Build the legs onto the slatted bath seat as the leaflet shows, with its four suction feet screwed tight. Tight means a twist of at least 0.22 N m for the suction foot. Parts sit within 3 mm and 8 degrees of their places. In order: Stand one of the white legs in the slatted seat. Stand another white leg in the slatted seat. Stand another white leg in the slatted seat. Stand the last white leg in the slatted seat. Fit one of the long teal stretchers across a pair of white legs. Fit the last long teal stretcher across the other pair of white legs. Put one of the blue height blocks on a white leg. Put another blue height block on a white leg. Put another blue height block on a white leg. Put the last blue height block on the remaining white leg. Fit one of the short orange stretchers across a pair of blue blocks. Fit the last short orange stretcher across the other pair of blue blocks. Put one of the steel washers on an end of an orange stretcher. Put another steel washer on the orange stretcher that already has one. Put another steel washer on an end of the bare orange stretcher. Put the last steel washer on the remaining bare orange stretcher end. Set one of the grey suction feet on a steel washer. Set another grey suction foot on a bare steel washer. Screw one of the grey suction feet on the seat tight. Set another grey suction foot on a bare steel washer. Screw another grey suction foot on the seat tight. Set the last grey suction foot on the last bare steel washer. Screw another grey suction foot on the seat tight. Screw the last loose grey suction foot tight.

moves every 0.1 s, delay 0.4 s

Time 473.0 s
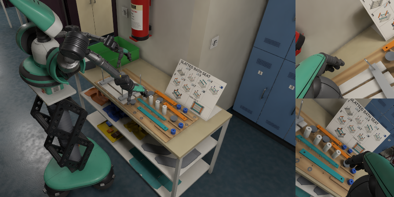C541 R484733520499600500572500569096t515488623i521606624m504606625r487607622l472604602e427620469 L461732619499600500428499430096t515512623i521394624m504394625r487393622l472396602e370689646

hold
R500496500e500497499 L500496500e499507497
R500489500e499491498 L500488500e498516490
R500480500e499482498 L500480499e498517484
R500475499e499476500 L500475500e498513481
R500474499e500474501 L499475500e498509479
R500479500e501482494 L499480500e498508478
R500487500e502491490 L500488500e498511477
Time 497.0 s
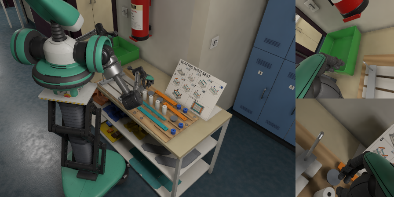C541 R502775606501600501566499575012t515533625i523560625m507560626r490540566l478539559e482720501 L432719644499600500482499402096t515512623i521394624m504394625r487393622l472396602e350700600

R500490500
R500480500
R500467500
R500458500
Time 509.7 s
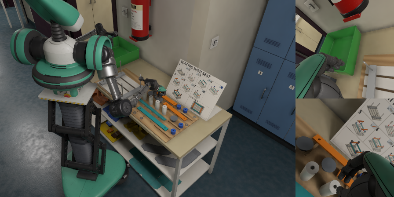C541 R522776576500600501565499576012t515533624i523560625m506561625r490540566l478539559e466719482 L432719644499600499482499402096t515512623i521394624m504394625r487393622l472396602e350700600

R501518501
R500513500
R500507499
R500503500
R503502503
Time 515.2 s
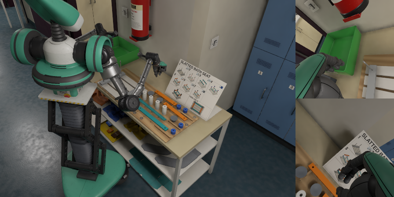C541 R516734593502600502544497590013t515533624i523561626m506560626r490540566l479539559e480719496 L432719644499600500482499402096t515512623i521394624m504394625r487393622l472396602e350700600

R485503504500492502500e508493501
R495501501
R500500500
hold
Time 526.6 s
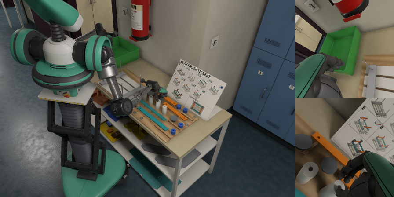C541 R525782579501600500565500576016t514530625i523561626m506561626r490540566l479539559e468721488 L431719644499600500482500402096t515512623i521394624m504394625r487393622l472396602e350700600

R499479499t500499500
R498486499
hold
hold
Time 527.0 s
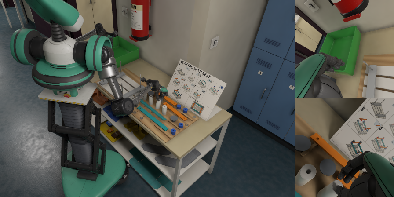C541 R526779579501600500565500576011t515535624i523561626m506561626r490540566l479539559e469721487 L432720644499600499482499402096t515512623i521394624m504394625r487393622l472396602e350700600

hold
hold
hold
R500499500e507495497
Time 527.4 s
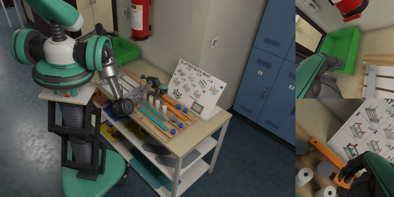C541 R525775579501600500565500576012t515534624i523561626m506561626r490540566l479539559e469720486 L432719644499600500482499402096t515512623i521394624m504394625r487393622l472396602e350700600

Re517488492
Re524481490
R501500499e526479491
Re524479493
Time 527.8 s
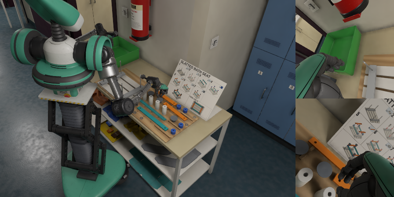C541 R525775579501600500565500576012t515533624i523561626m506561626r490540566l479539559e469720486 L432719644499600499482499402096t515512623i521394624m504394625r487393622l472396602e350700600

hold
hold
hold
R499491500
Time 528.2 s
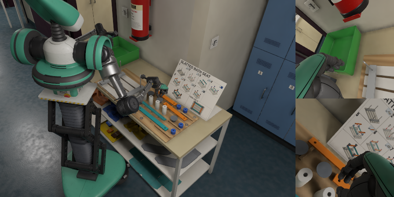C541 R526775579501600500565500576012t515533624i523561626m506561626r490540566l479539559e480712482 L432719644499600500482499402096t515512623i521394624m504394625r487393622l472396602e350700600

R500480500
R500467500e508489494
R500458500e510487493
R500452500e510487494
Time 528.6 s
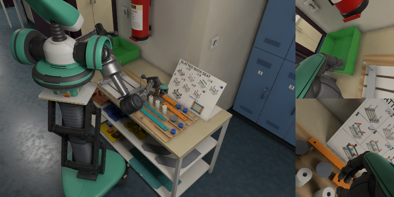C541 R525774579500600500565500576012t515533624i523561626m506561626r490540566l479539559e481711482 L432719644499600499482499402096t515512623i521394624m504394625r487393622l472396602e350700600

R500451500e509489497
R500451501e509490499
R500454501e510491501
R500463500
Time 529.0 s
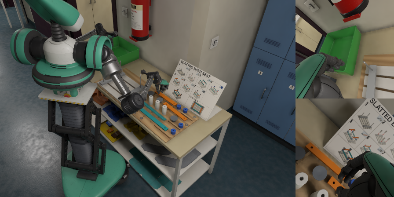C541 R525760579501600500565499576012t515533624i523561626m506561626r490540566l479539559e484706479 L432720644499600499482499402096t515512623i521394624m504394625r487393622l472396602e350700600

R500473500
R500485500
hold
hold
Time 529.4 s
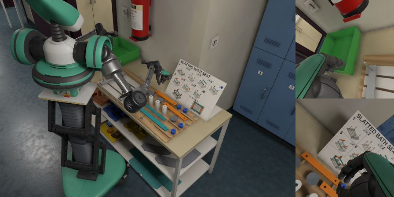C541 R525743579501600500565499576013t515533624i523561626m506561626r490540566l479539559e487703478 L432719644499600499482499402096t515512623i521394624m504394625r487393622l472396602e350700600

hold
hold
hold
R496501504500498500500
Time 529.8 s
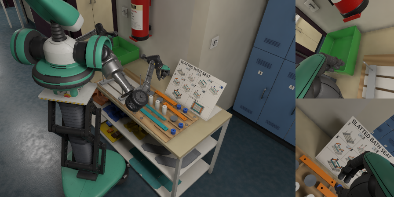C541 R525736579501600500565500576012t515533624i523561626m506561626r490540566l479539559e488702479 L432719644499600499482499402096t515512623i521394624m504394625r487393622l472396602e350700600

R486503514500492501500e502506509
R472505527500483502500e504512519
R460504538500475503500e506516528
R453502543500471502500e507517533
R452499542501470500500e506515534
R458497535501473499500e505511530
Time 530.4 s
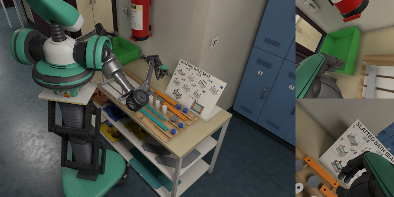C541 R521737582500600500559501580012t515533624i523561626m506561626r490540566l479539559e489703480 L432719644499600500482499402096t515512623i521394624m504394625r487393622l472396602e350700600

R469496524502480499500e503507522
R483497513502489499500e501504512
R494499504501496500500
R499499500
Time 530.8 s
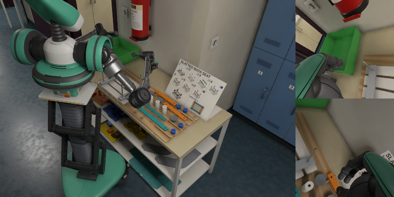C541 R502738601499600499519501598012t515533624i523561626m506561626r490540566l479539559e492710496 L432719644499600500482499402096t515512623i521394624m504394625r487393622l472396602e350700600

hold
hold
R502507497500503500500
R505516494500507500500
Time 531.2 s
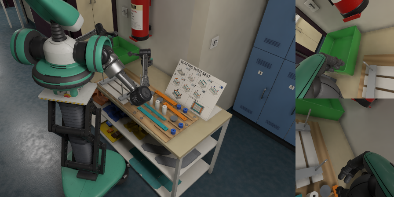C541 R497737604500600500510500600012t515533624i523561626m506561626r490540566l479539559e493711499 L432719644499600500482499402096t515512623i521394624m504394625r487393622l472396602e350700600

R508527490500512500500
R511534487500515500500
R512538485500517500500
R512539485500517499500
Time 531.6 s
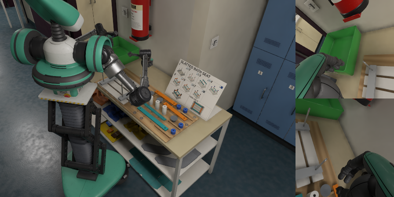C541 R498739603500600500512500599013t515533624i523561626m506561626r490540566l479539559e492711498 L432720644499600499482499402096t515512623i521394624m504394625r487393622l472396602e350700600

R512539485500518499500
R512539485500518499500
R512539485500517499500
R511537486500516500500
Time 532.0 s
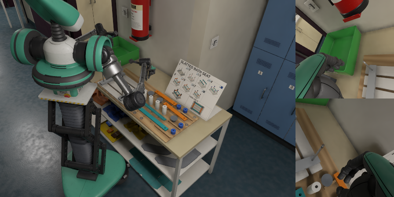C541 R503754598500600500536500593013t515533624i523561626m506561626r490540566l479539559e482716492 L432719644499600499482499402096t515512623i521394624m504394625r487393622l472396602e350700600

R509530489500514500500
R507521493500510499500
R503511496500505499500
R501504498
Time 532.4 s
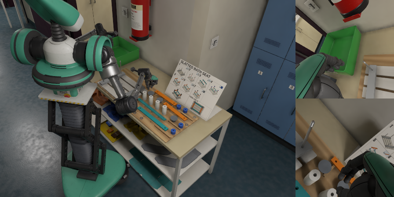C541 R508768592500600500555500583013t515533624i523561626m506561626r490540566l479539559e474720490 L432719644499600499482499402096t515512623i521394624m504394625r487393622l472396602e350700600

hold
hold
hold
R501509500500501500500
